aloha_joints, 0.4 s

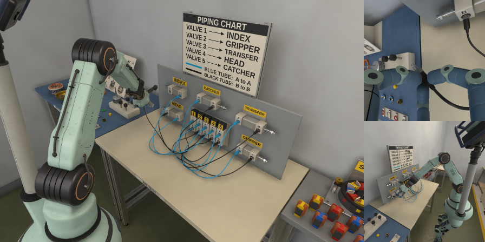R joints -30 27 103 89 7 75, 544 367 178, 52 48 -71, -46 -54 -70, 10, tips 0 -13 132, 13 6 132, -12 4 132. Torso joints 289. Base. Camera -125 -561 799, 61 58 -55, 69 -72 0
[-0.526, 0.465, 1.806, 1.545, 0.114, 1.310, 0.07, 0.000, -0.013, 0.132, 0.013, 0.006, 0.132, -0.012, 0.004, 0.132, 0.289, 0.000, 0.000, 0.000]

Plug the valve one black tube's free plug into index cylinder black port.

[-0.564, 0.389, 1.821, 1.826, -0.143, 1.275, 0.00, 0.000, -0.013, 0.132, 0.006, 0.005, 0.128, -0.004, 0.004, 0.127, 0.289, 0.000, 0.000, 0.000]
